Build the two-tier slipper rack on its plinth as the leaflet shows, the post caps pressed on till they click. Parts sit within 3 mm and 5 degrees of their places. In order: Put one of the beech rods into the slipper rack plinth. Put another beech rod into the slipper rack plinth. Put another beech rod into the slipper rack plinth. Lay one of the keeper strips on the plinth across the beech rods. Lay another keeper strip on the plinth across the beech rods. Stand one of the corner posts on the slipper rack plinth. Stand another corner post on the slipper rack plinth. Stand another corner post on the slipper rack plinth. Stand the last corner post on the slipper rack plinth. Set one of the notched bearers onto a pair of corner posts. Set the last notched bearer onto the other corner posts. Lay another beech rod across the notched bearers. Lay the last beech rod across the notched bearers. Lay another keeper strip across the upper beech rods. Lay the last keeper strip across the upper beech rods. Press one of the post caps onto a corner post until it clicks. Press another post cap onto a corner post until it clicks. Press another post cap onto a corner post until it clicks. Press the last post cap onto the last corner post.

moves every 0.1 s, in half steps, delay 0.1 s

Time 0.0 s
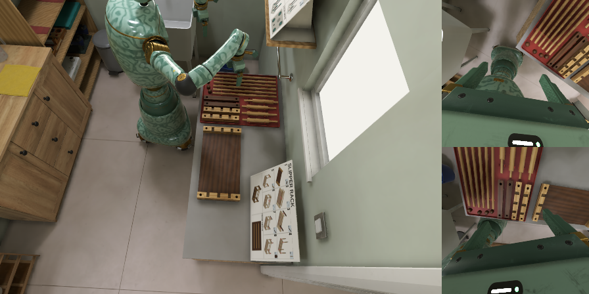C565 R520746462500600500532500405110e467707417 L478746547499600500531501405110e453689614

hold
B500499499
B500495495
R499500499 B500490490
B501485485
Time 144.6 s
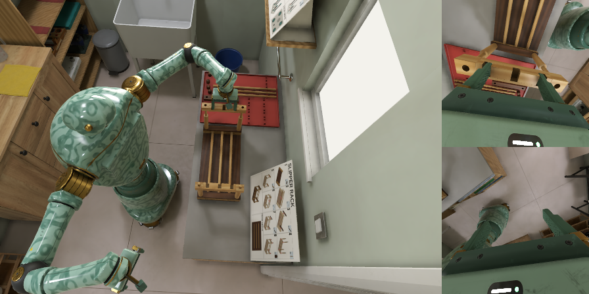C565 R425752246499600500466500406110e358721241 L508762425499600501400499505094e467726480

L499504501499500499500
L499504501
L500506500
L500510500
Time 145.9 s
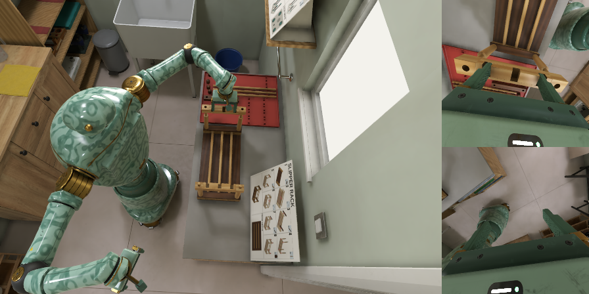C565 R425752246499600500466500406110e358721241 L508765425499600500400499505094e467728481

L499534501
L500544500
L500544500
L499536501
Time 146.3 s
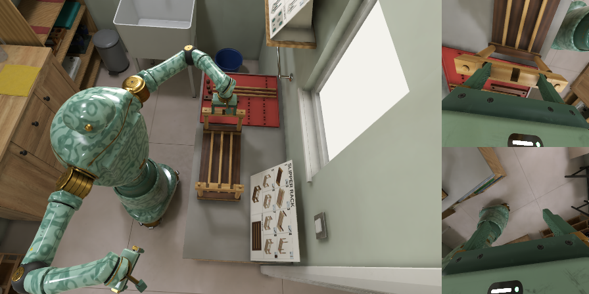C565 R425752246499600500466500406110e358721241 L508773425499600500400499505094e466731482

L499524501500500500510
L499510501500500500505
hold
hold
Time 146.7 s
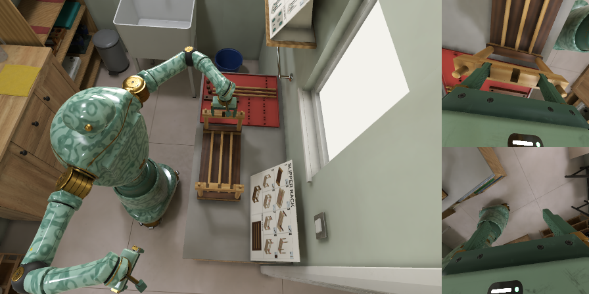C565 R425752246500600500466500406110e358721241 L508777425499600501400499505099e466734482

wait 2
L500478500
L499456499
L499448499
L500454503500500500494
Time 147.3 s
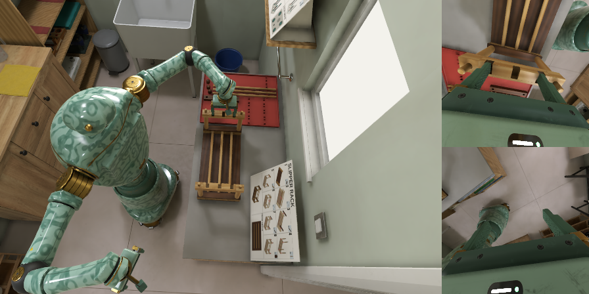C565 R425752246499600500466500406110e358721241 L508773425499600500400499505099e466732482

L506466511497492500500
L512476522496482499484
L523490545493468499500
L534502563489454497483
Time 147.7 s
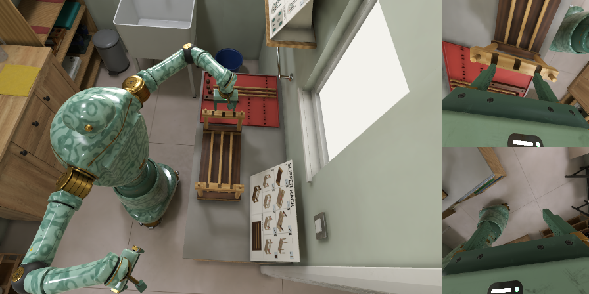C565 R425752246499600500466500406110e358721241 L509765427500600499400500499077e466729482

L540512574486446497500
L542520577487444496485
L544538576487444493500
L544554576489444492485
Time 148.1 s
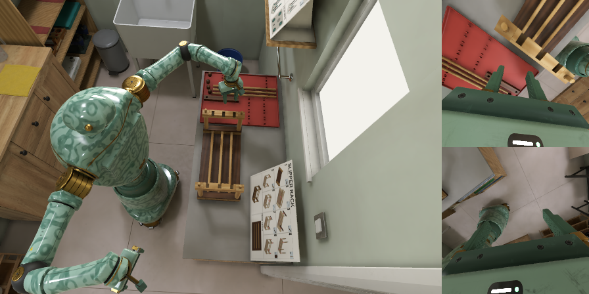C565 R425752246500600500466500406110e358721241 L517768442504599490407500462045e459731489

L545564577490444490500
L547570578490444490491
L547570578490444487500
L545570580491444486500
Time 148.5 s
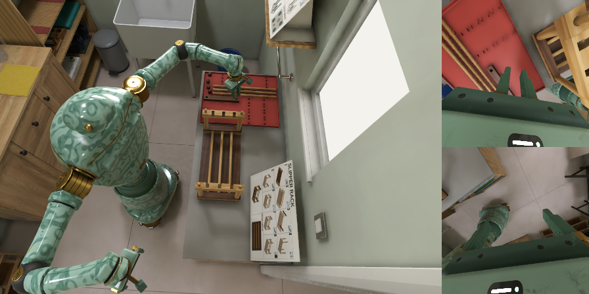C565 R425752246500600500466500406110e358721241 L527781458514598486431500428021e453735494

L545572580494444486500
L545570580494444486500
L542566574497448486500
L538560564498454487497
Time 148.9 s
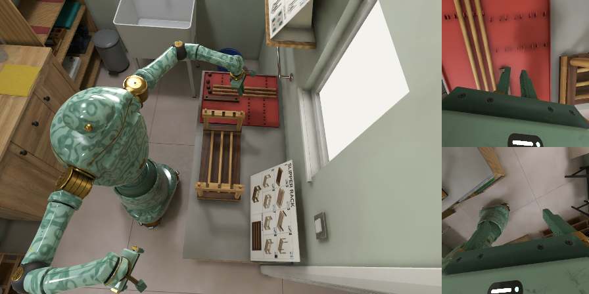C565 R425752246500600500466500406110e358721241 L537796475528595490466500406021e451738496

L528550549498464490500
L519542532498476493500
L510534515500488494500
L503526503500496497500
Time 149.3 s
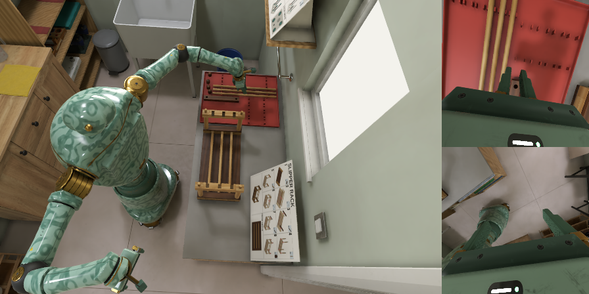C565 R425752246500600500466500406110e358721241 L543807487536593498492500400018e453741494

hold
L499504499
hold
hold
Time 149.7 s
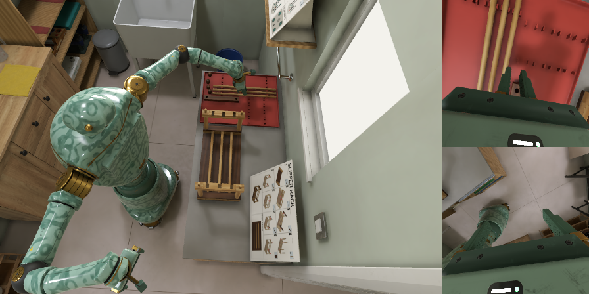C565 R425752246499600500466500406110e358721241 L543810487537593498494500400018e453742494

hold
L500508514
L502518530
L502526530
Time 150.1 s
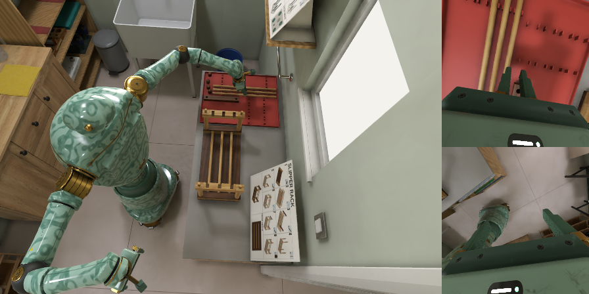C565 R425752246499600500466500406110e358721241 L543812489537593498494500400018e453743494

L502530521
L500534511
L499536504e511506491
L499534501
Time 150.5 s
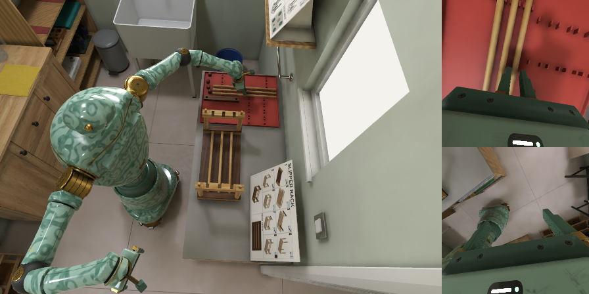C565 R425752246499600500466500406110e358721241 L544818493537593498494500400018e454745493

L500526500
L499518499
hold
hold
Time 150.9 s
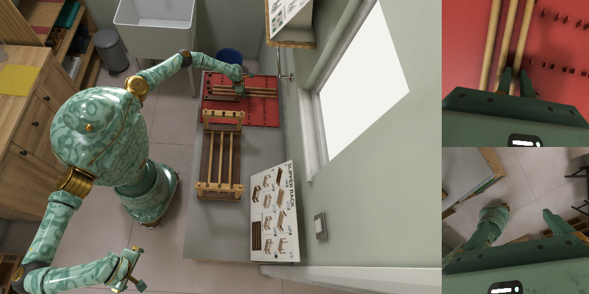C565 R425752246499600500466500406110e358721241 L544824493537593498494500400018e456746491

L500498500500500500482
hold
hold
hold
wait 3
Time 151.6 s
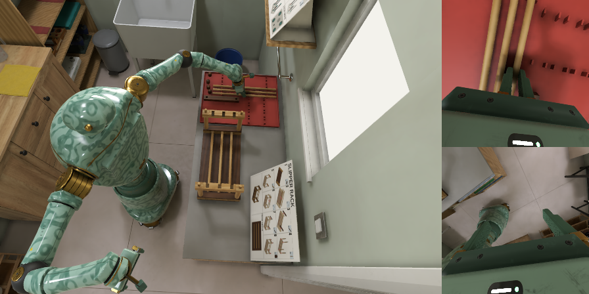C565 R425752246499600500466500406110e358721241 L544824493537593498494500400013e456746491

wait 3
L499472501
L499444499499502499500
L496418490500506500500
L494406475500510500500
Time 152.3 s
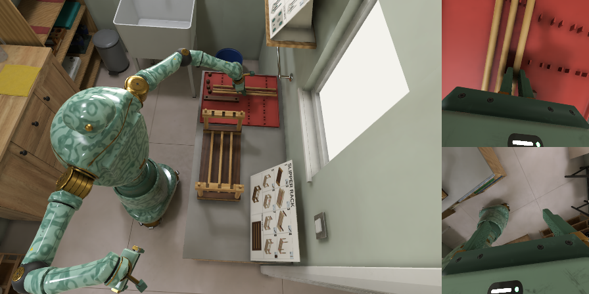C565 R425752246499600500466500406110e358721241 L544818493537593498494500400013e455744493

L489410451500518500500
L486418428499528501500
L483424417499532501500
L483428414500534500500
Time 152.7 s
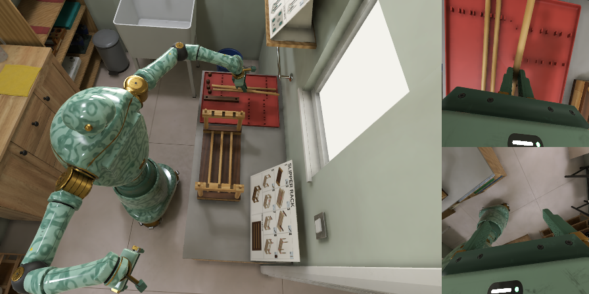C565 R425752246499600500466500406110e358721241 L542800483537593493481500402013e451739496

L481428413500534500500
L481428413499532501500
L481426413499532501500
L481428413500534500500
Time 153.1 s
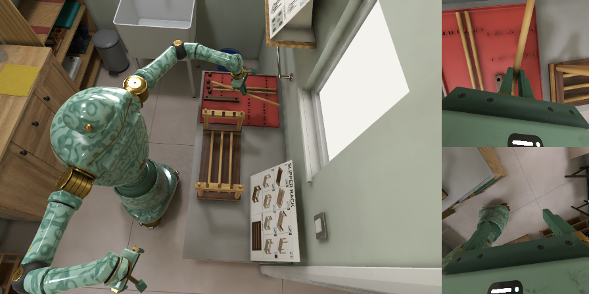C565 R425752246499600500466500406110e358721241 L538785465534593484458500409013e451737496

L480428414500534500500
L480428411499534501500e532480475
L481432410499534501500
L480438408501536501500
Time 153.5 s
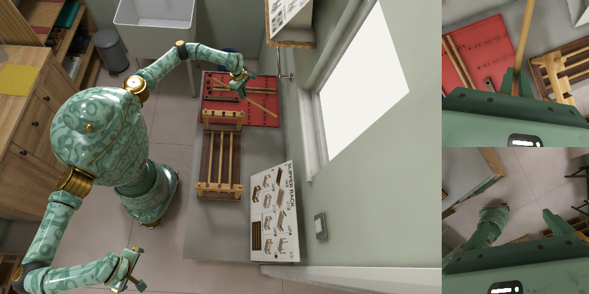C565 R425752246499600500466500406110e358721241 L535771449530593478440500420013e456734492

L478454404500538500500
L477470403500538500500
L476486401499538501500
L478494401499538501500
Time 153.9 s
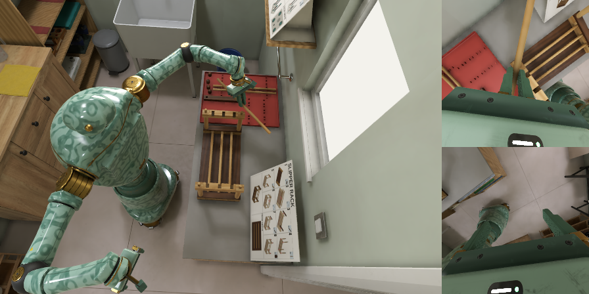C565 R425752246499600500466500406110e358721241 L530759427521593470418500442013e464731485

L477498400500538500500
L477500403500538500500
L476500404499538499500
L476500404499538499500
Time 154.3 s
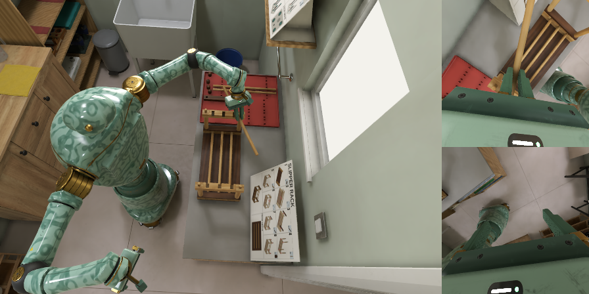C565 R425752246499600500466500406110e358721241 L526759405511593465405500468013e472730474

L477504406500536500500e531494436
L478508410499534501500
L482514430500528500500
L486522451500520500500
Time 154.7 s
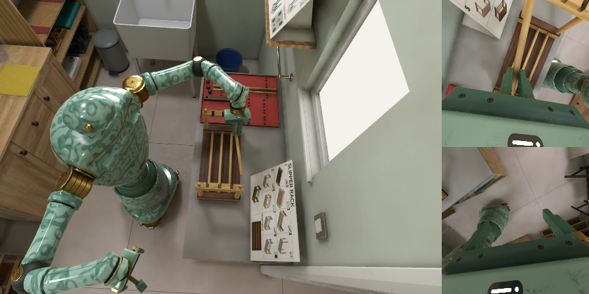C565 R425752246499600500466500406110e358720241 L521760385501593463400499494013e479730460

L492536470499512499500
L495546482499506499500
L497540492
L497526497500502500500
